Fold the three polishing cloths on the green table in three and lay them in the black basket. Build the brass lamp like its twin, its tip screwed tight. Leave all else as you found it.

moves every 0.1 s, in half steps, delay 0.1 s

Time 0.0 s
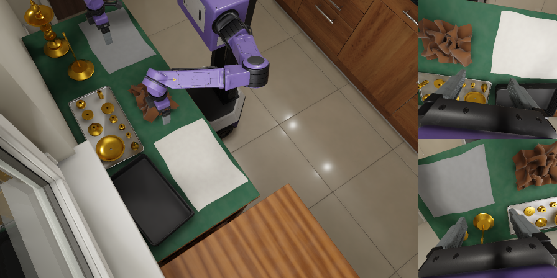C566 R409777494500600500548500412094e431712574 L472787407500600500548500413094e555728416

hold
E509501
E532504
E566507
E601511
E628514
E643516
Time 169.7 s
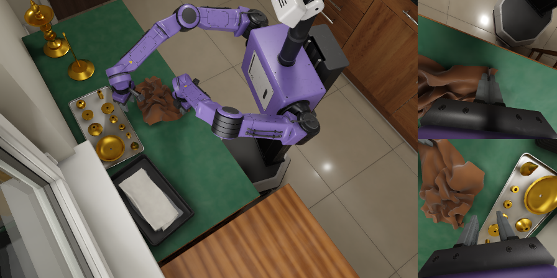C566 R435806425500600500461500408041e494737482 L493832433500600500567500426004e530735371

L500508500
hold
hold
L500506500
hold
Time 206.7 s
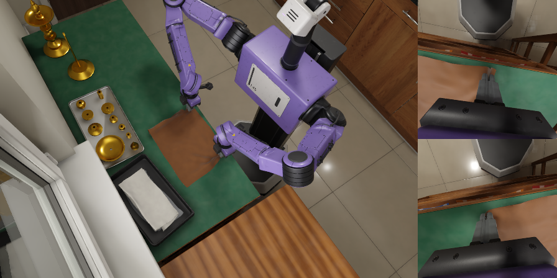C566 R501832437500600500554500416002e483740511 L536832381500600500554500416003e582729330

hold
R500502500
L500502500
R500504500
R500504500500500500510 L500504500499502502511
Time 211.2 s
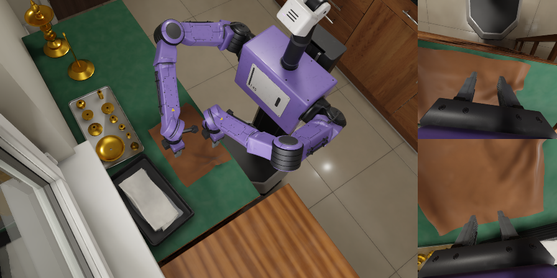C566 R485821378500600501554501416046e480732455 L524823393501600500553499415046e573725341

R507516478 Le494508501
R504508491
hold
hold
hold
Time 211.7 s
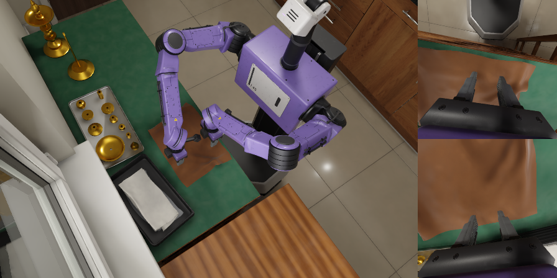C566 R487825373500600501553501415046e482735449 L523824395501600500553500415046e572727342

R500506500 L500506500
R500514500 L502514501
R501526498 L503526502
R501532498 L503532502499498502500
R502530497499498502500 L502532501
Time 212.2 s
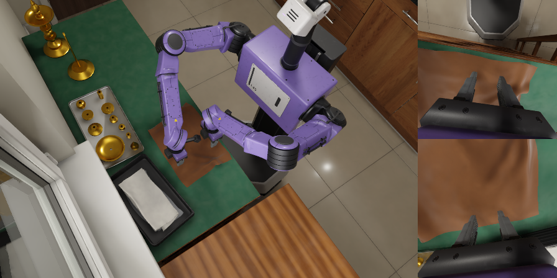C566 R487827373500600501553501415046e481736448 L523827395501600500553500415046e571728342

R504522498 L503524499e494516498
R503512499 Le498512496
L502504501
hold
hold
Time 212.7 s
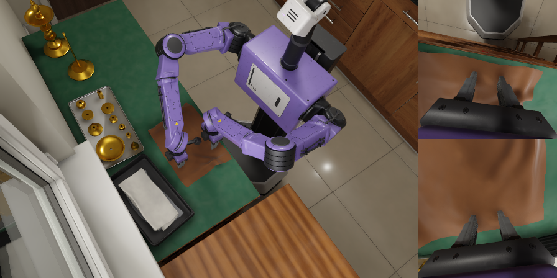C566 R488831372499600500554501416046e481739447 L523831395500600499554500416046e570730342

R500502500 L500502500
R500504500 L500504500
R500508500 L500508500
R500510500 L500508500
R500512500 L500510500
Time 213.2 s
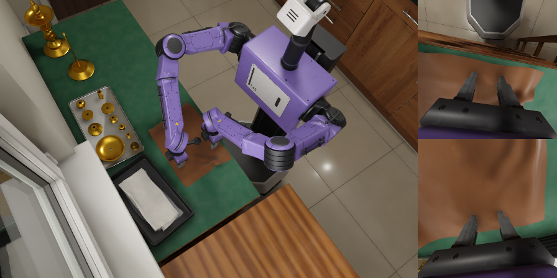C566 R488832372499600500554501416046e481739447 L523832395500600499554500416046e569731342

R500512500 L500510500
hold
hold
R500510500 L500508500
hold
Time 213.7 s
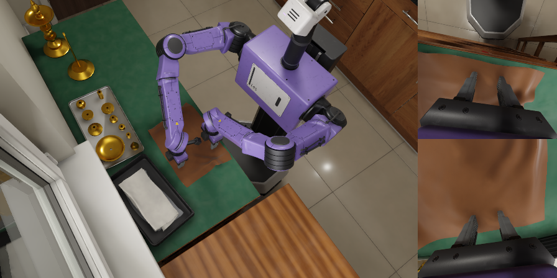C566 R488832372499600500554500416046e481739447 L523832395499600499554500416046e569731342

hold
hold
hold
R500510500499500497500 L500508500503500499500
R500508500
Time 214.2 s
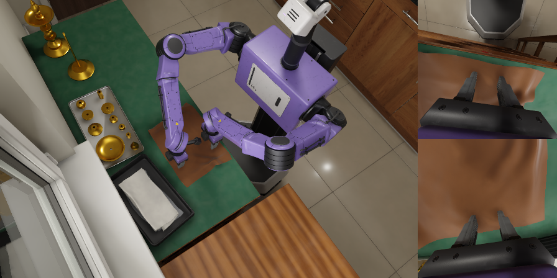C566 R488832372499600500554500416046e481739447 L523832395500600500554500416046e569731342

R500508500500500500495 L500506500500500500495
R500510500 L500506500500500500500
R500510500500500500500 L500508500
hold
R500508500501500498494 L500508500500500500494
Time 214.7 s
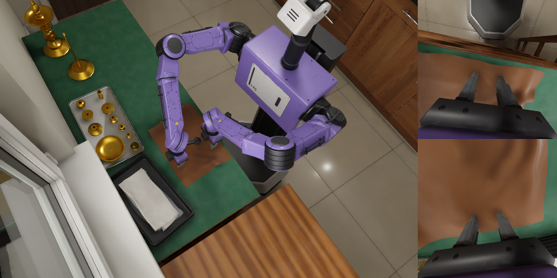C566 R488832372499600499554500416042e481739447 L523832395499600500554500416042e569731342

R500510500
L498506499
hold
R500510500500500500495 L498508499501500498495
hold
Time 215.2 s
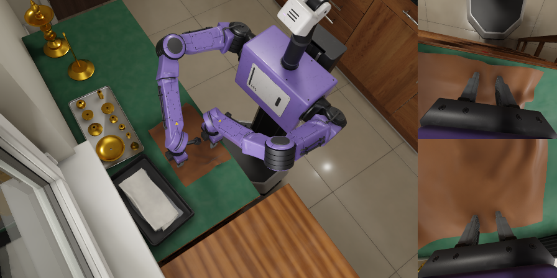C566 R488832372499600500554500416037e481739447 L523832395499600500554500416037e569731342

hold
hold
R500510500501500498493 L498508499502500501494
hold
hold
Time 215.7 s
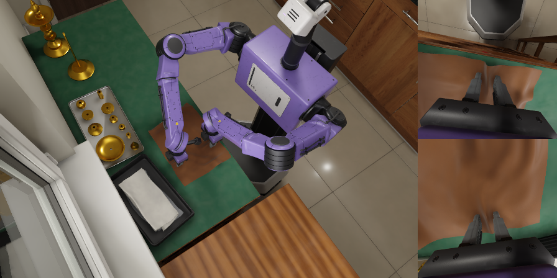C566 R488832372499600499554500416028e481739447 L523832395500600500554500416029e569731342

L498508499500500500500
R499510502500500500495 L498508499500500500494
hold
hold
hold
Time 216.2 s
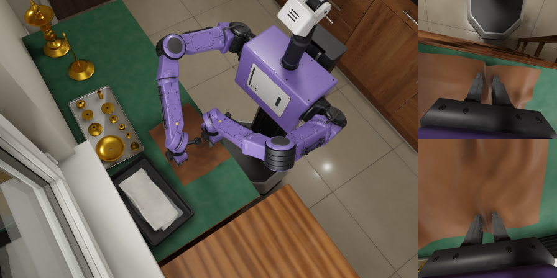C566 R488832372499600499554500416024e481739447 L523832395500600500554500416024e569731342

R499512502501500498493 L500508500500500500494
hold
R500510500
hold
R499510502500500500494 L498508499500500500494
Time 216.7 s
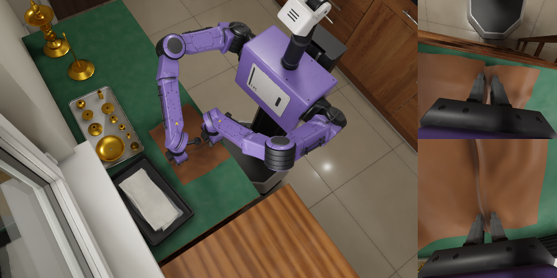C566 R488832372499600500554500416019e481739447 L523832395500600500554500416019e569731342

hold
hold
hold
R500512500501500498493 L498508499500500500493
R500512500501500498493 L498508499500500500493
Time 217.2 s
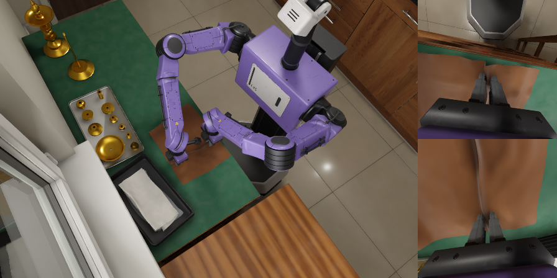C566 R488832372499600499554500416014e481739447 L523832395500600500554500416015e569731342

hold
R500510500
hold
hold
hold
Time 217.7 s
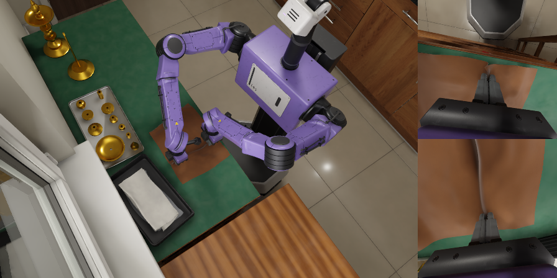C566 R488832372499600499554500416005e481739447 L523832395500600500554500416007e569731342

hold
R500512500
hold
R500510500
hold
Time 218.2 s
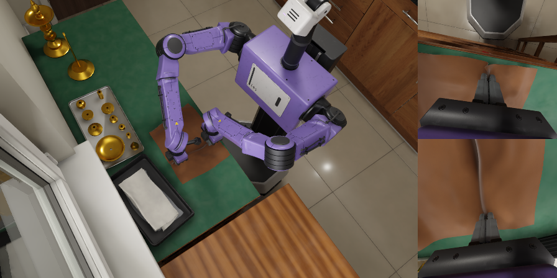C566 R488832372499600499554500416005e481739447 L523832395500600500554500416007e569731342

hold
hold
hold
R500512500
hold
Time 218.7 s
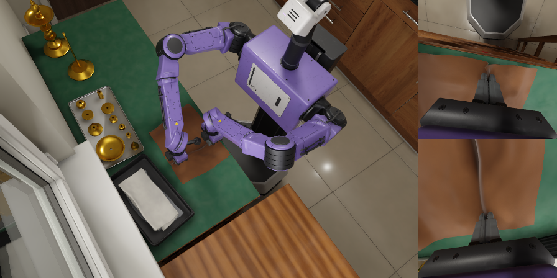C566 R488832372499600499554500416005e481739447 L523832395500600500554500416007e569731342

R500510500
hold
hold
hold
R500512500
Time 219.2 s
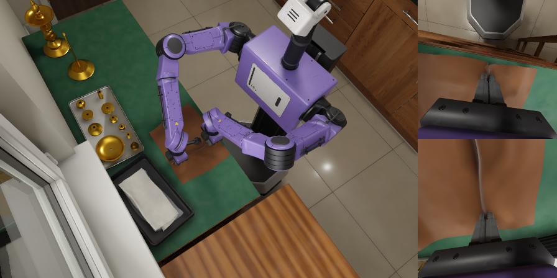C566 R488832372499600499554500416005e481739447 L523832395500600500554500416007e569731342

hold
R500510500
hold
hold
hold
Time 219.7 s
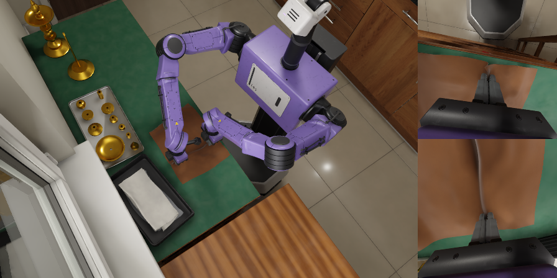C566 R488832372499600499554500416005e481739447 L523832395500600500554500416007e569731342

hold
R500512500
hold
R500510500
hold
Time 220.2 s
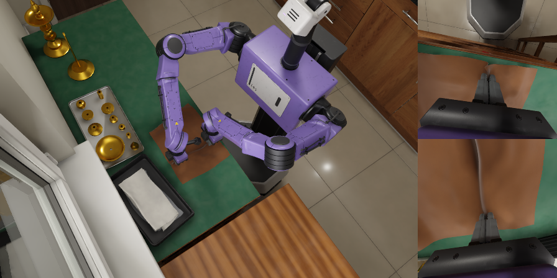C566 R488832372499600499554500416005e481739447 L523832395500600500554500416007e569731342

hold
hold
R500512500
hold
R500510500
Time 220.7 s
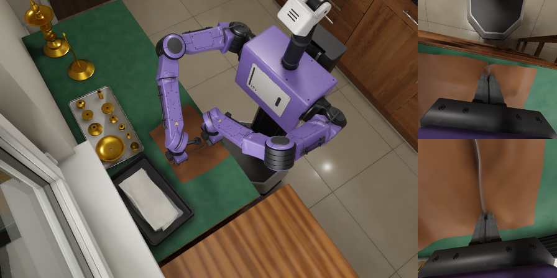C566 R488832372499600499554500416005e481739447 L523832395500600500554500416007e569731342

hold
hold
hold
hold
R500512500
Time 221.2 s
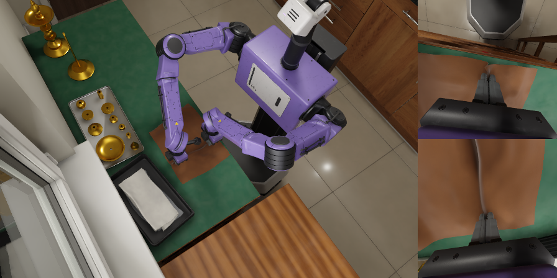C566 R488832372499600499554500416005e481739447 L523832395500600500554500416007e569731342

hold
R500510500
hold
hold
hold
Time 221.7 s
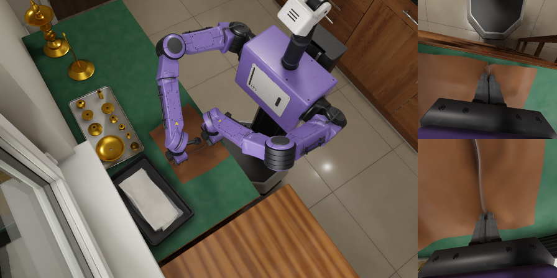C566 R488832372499600499554500416005e481739447 L523832395500600500554500416007e569731342

R500512500
hold
R500510500
hold
hold
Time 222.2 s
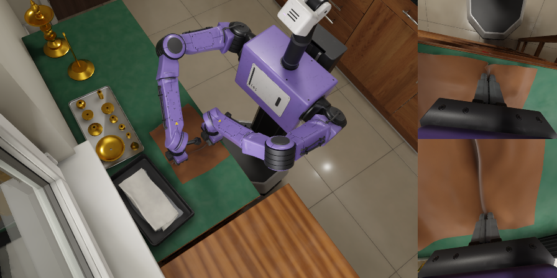C566 R488832372499600499554500416005e481739447 L523832395500600500554500416007e569731342

hold
hold
hold
R500508500
R500506500 L499506497
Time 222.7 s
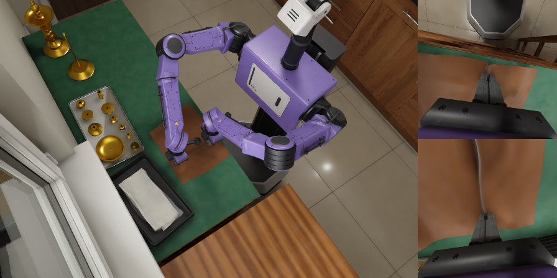C566 R488832372499600499554500416005e481739447 L523832395500600500554500416007e569731342

R500504500501500498500 L499504497
R499502502 L498502499
R500500500501500498495 L498500499
R500498500 L499498497
R500496500 L501496498500500500495
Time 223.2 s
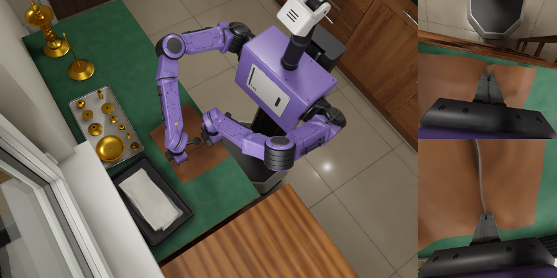C566 R488832372500600500554500416002e481739447 L523832395500600500554500416006e569730342

R500494500 L501494498
L502494501
R501496498 L500496500
L500498500
R500498500 L500498500
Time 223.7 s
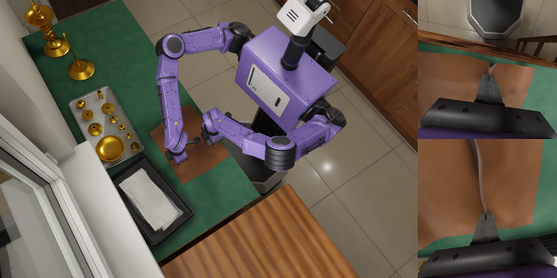C566 R488831372500600500554500416002e481739447 L523831395500600500554500416002e570730342

hold
hold
hold
R505486493 L503488495
R507470486 L508472488
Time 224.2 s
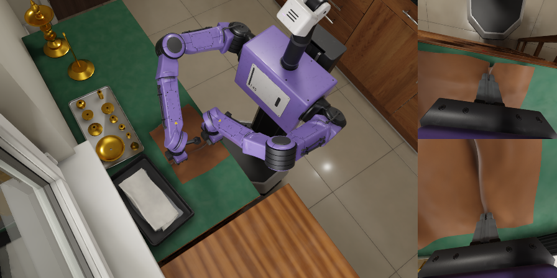C566 R488831372500600500554500416002e481739447 L523831395500600500554500416002e570729342

R514450476 L513452477e532474478
R518438471 L516438470e541470472
R521432466 L518432466e548468469
R520428463 L519430465
R520432463 L522432464
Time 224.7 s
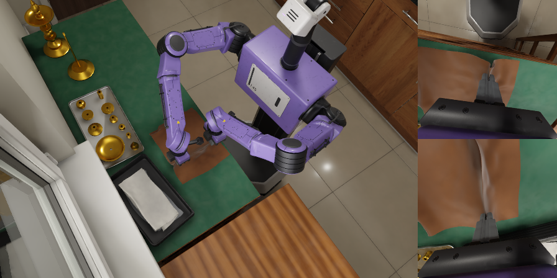C566 R491821367500600500554500416002e484734445 L526821390499600500554501416002e577724338

R522430461 L523432463499500497500
R524432461 L523432460e556474475
R525430456 L524432458e560478473
R526432455 L524432454
R527432453 L527434453
